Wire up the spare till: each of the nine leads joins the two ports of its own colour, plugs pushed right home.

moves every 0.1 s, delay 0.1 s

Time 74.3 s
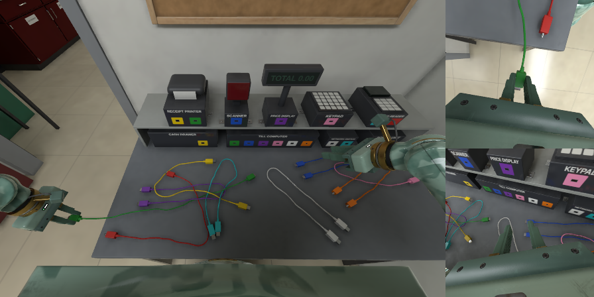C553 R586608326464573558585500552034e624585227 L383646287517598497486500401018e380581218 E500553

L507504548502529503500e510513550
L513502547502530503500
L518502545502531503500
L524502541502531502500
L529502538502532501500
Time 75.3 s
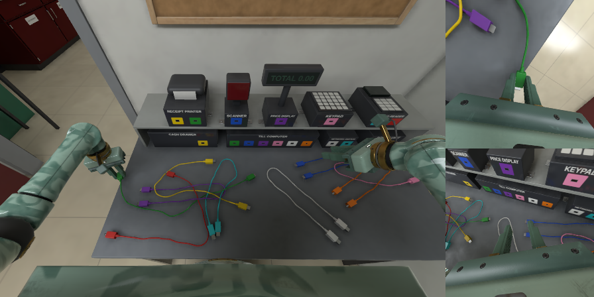C553 R586608326464573558585500552034e624585227 L404651327503599489404500473018e397590262 E500553

L524506502499529500500
L518505500499522500500e511506504
L511503500499515500500
L505502499499507500500
hold
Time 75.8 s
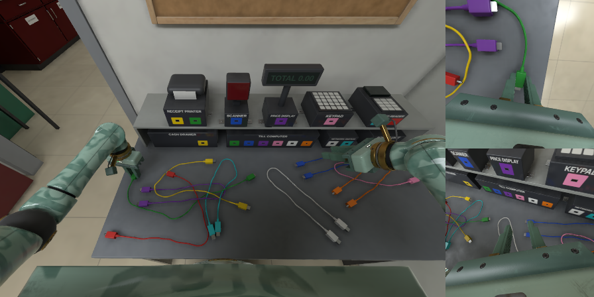C553 R586608326464573558585500552034e623585227 L415654329497599486402500520018e404593266 E500553

hold
hold
R493502501498502499497 L499500497
R484505502495505497489 L498500493
R472509503491509495500e494506529 L497500488
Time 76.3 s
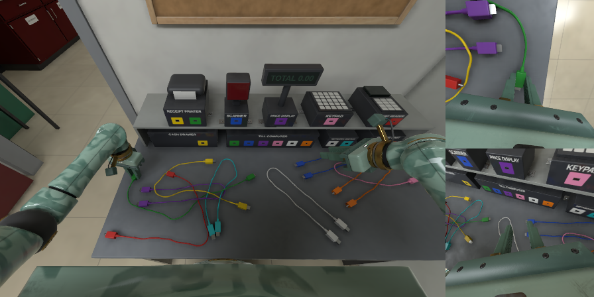C553 R584609327466575557586500551023e623586228 L415654328497599486402500521018e404593266 E500553

R461513503487512494495e485511542 L496500485500500500508
R454515503485514494500e475516551 L496500485
R451515501484514494500e466517554 L497499487500500500515
R449515497485513495500e460517550 L498498492
R449515492486512496500e457514542 L500495497
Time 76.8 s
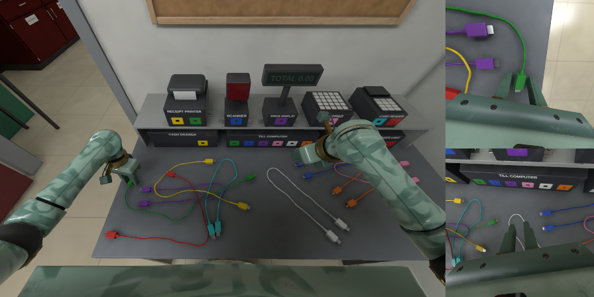C553 R562617328486590542595501530018e613592250 L414654321497599487402500521033e399593259 E500553

R450515487487512496500e457512534 L501486500
R451514483488511497500e458510527 L501475502
R451512480489509499500e461509520 L500467502
R451512477491507500500e462507515 L500465502
R452511474492506500500e470502515 L500471501
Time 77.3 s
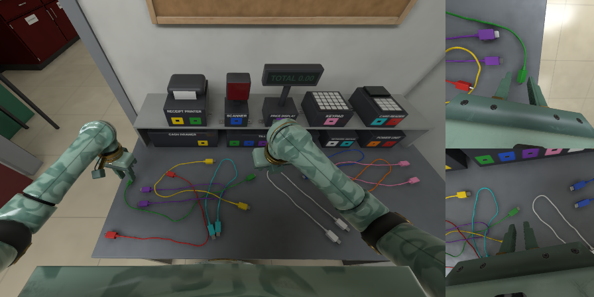C553 R535624320497597522599500511018e591598267 L414643322497599487402500521033e396590260 E500553

R453510472493506500500e479493520 L500480500
R456511470495505500500e481492519 L500490499
R458512467496504500500
R460514465496503501500
R463516466496503501500
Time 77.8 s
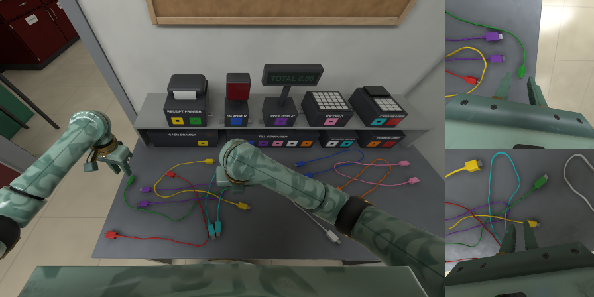C553 R511631304500599513600499502018e577598275 L414636322497599487402500521033e393586261 E500553

R472520473
R480522480498501500500
R489519489
R496514495
R499507498500500501500
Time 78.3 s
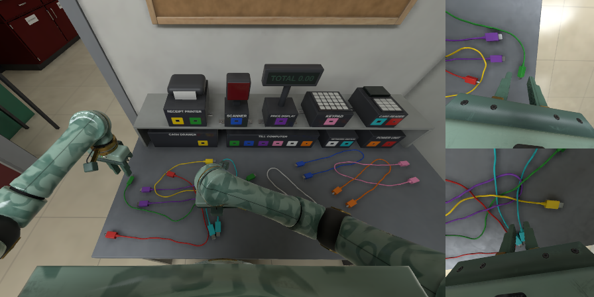C553 R500641294501600509600499499018e567602270 L414636322497599487402500521033e393586261 E500553

hold
hold
hold
hold
R501504500
R501509500
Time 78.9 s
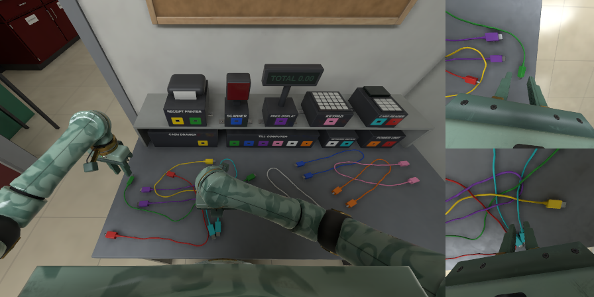C553 R500642293500600509600500499018e567603269 L414636322497599487402500521033e393586261 E500553

R500516500
R500520500
R500521499
R500518499
R500513500
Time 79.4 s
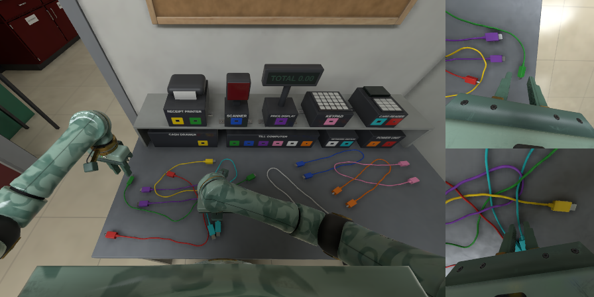C553 R500652293500600508600500499018e568604267 L414636322497599487402500521033e393586261 E500553

R501508500 L500499500
hold
hold
hold
R500500500500500500483
hold
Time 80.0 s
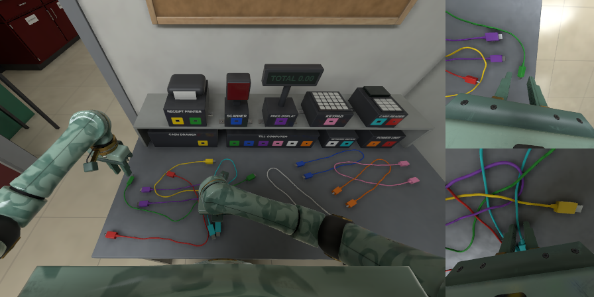C553 R500655293500600509600500499018e568604266 L414636322497599487402500521033e393586262 E500553

hold
hold
hold
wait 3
R501496500500499500509
R501491500500498500500
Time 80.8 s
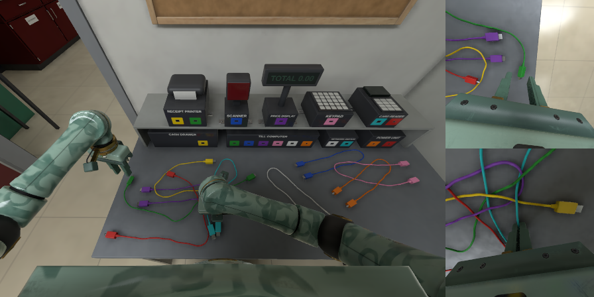C553 R500655293500600508600500499003e568604266 L414636322497599487402500521033e393586262 E500553

R503484502500493500500
R506478503500486500500
R510478506500478500500
R514482508500472499500
R517489509500469499500
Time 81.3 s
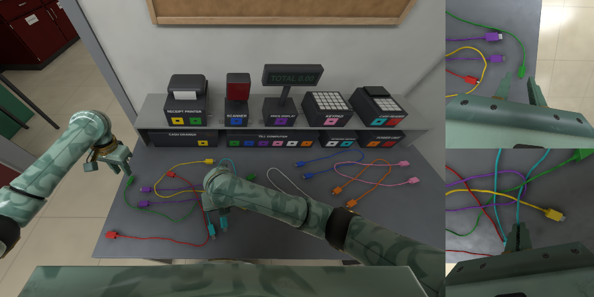C553 R503645295497600509597500525004e572602269 L414636322497599487402500521033e393586262 E500553

R518494509500467500500
R518498510500466500500
R518500511500466499500e518492504
R516502512500466499500
R515504513500466499500
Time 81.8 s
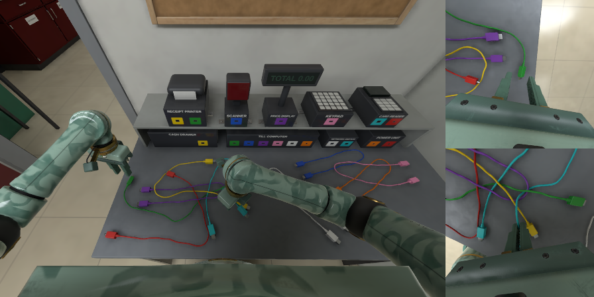C553 R512643301493600506565500576004e583597274 L414636322497599487402500521033e393586261 E500553

R514505514500466500500
R513507515500466500500
R511510516500467500500
R510512516500468500510
R508514513500474500506
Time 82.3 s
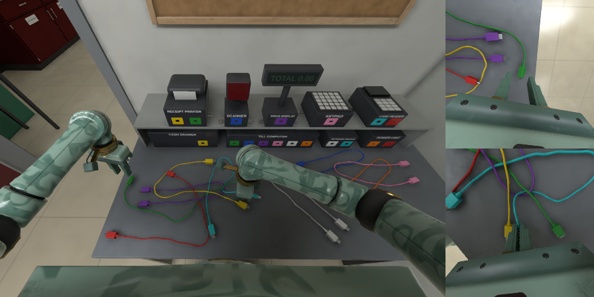C553 R519648309491600500508500600007e589593277 L414636322497599487402500521033e393586262 E500553

R506514509500480500506
R503508505501489500500
R502499502501496500500
R502487500
R502476500
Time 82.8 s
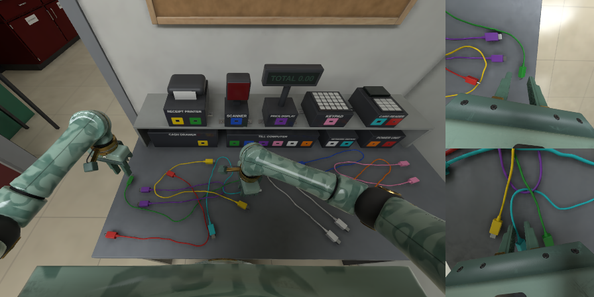C553 R521651312491600499483500599020e589592277 L414636322497599487402500521033e393586261 E500553

R501467500500500500500e505490508
R501465500
R501471500
R501481499
R500491499
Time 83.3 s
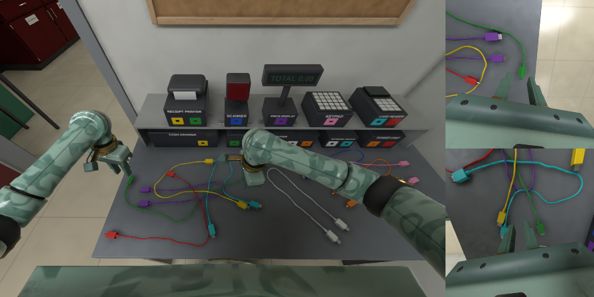C553 R522636312491600499483500599020e592586282 L414636322497599487402500521033e393586262 E500553

hold
hold
hold
hold
R503497501499503504503 L506499497501505500500
R506494502499507508507 L513498493502511500500
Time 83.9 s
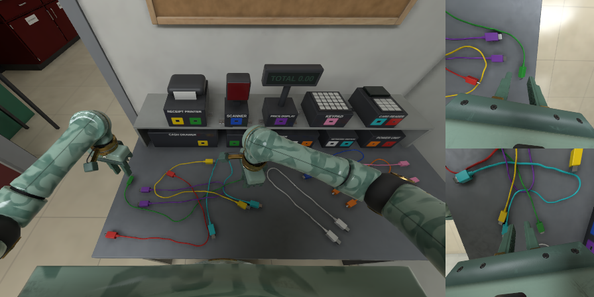C553 R522635312491600499483500599020e592585283 L414636322497599487402500521033e393586262 E500553

R512491504499512515500 L523497488503519499500
R517488507499517521505 L530496484503527498500
R520485509501521525500 L535496482503532498500e506510492
R522484511503523526500 L536496481502534499500e508511494
R526485514505524525500 L534496482501534499500e509509499
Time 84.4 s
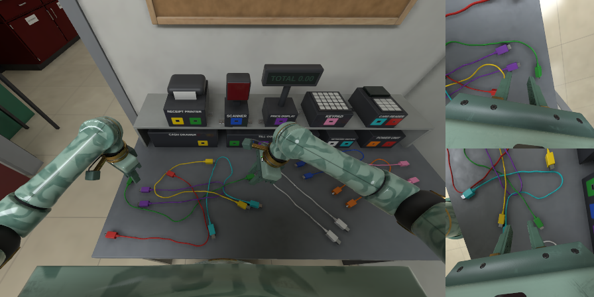C553 R529629315462593503509500600032e607586271 L426635316495600493418500557033e393589258 E500553

R530486516507525524500 L530497485499534501500e509506504
R535486517509526521500e526497448 L522500487497533505500e505498513
R541485517510527518503e522494450 L513502488495531510500e500489519
R546483514509526515500e521488454 L498506487494527517500e495482524
R551481511508525511500 L486510485494522521500e494478525
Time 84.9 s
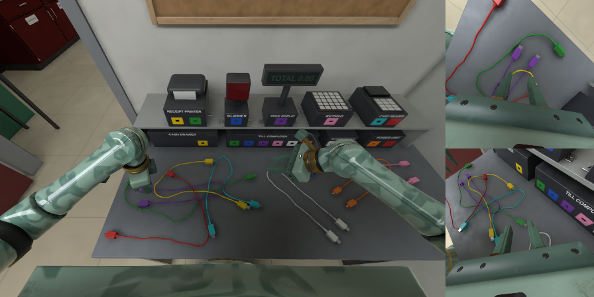C553 R546621324439569539553500585033e623584245 L440634308485599495466499594033e396590262 E500553

R554481507505522505500 L480515485495516522500e495481520
R554481503500518500500 L480518488497511519500e500488514
R553483500494515495500 L486517492499506513500e502495508
R549486498490512493500 L493513495499503506500e502499503
R538490497490508493500 L498507498
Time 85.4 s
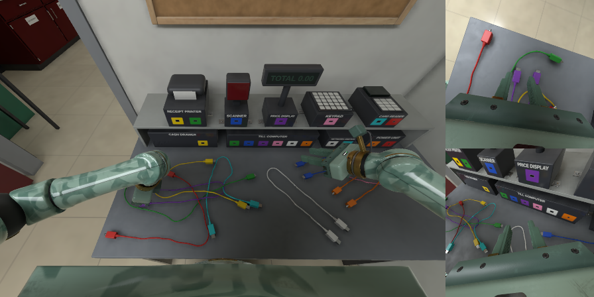C553 R573611327453563562580500560035e634569230 L432641302451587497494500600033e395582271 E500553

R525494497493505495500 L500502499500500500500
R512497498496503497500
R504499499 L500499500
hold
hold
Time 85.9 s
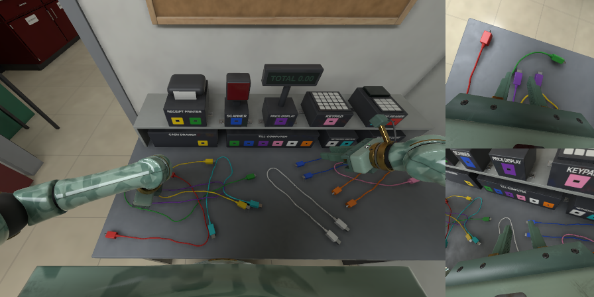C553 R585608326464573558585500553035e639557231 L432643301450587498495500600033e396582271 E500553

L500503500500500500495
L500507500500499500500
L500511500
L499515500500499500500
L500517499500499500500
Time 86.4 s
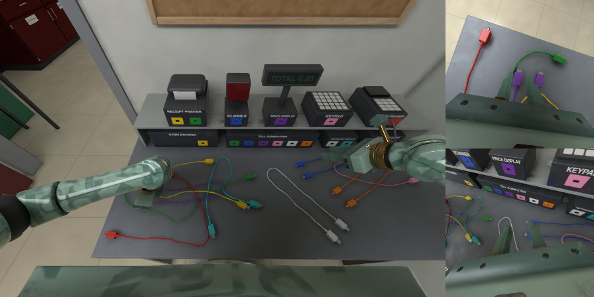C553 R585608326464573558585500553035e639557231 L432646301450587497494500600028e396584270 E500553

L500515500
L499510500
L500506500
hold
L500501499
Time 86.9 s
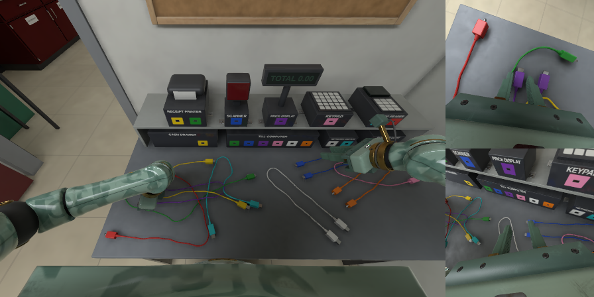C553 R585608326464573558585500553035e639557231 L431653301450586496493500600028e398587268 E500553

hold
L500500500500500500472
hold
hold
hold
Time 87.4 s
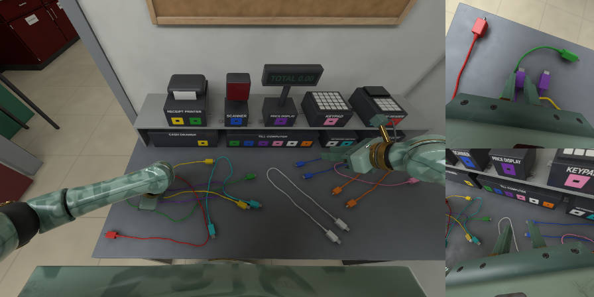C553 R585608326464573558585500553035e639557231 L431653301450586496493500600018e399587268 E500553

hold
hold
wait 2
L501494499500499499500
L503487498500497498500
L508477496501491495500
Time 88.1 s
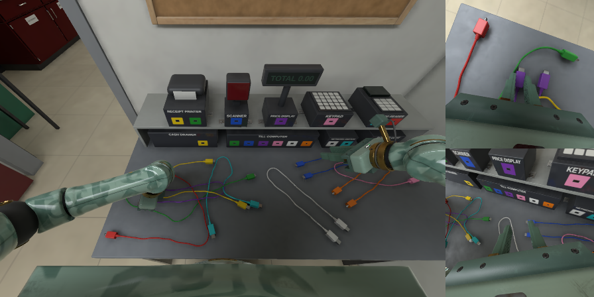C553 R585608326464573558585500553035e639557231 L432652301451587496492500600018e398587268 E500553

L514468494502485492500
L522463492502479489500
L529463490503474487500
L535464490504471489500
L538464490504470492500
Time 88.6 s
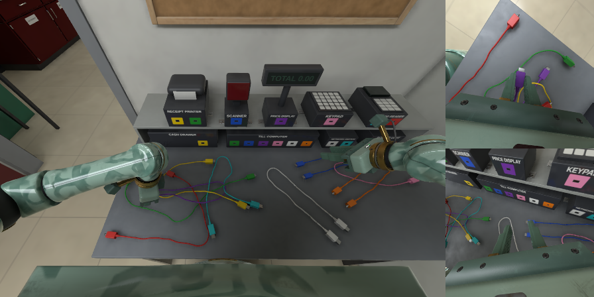C553 R585608326464573558585500553035e639557231 L443635297470595487459499591018e394579273 E500553

L540466491503471494500
L542468491502472496500
L543470492500472498500
L545472492499473500500e527484530
L546476492498473500500
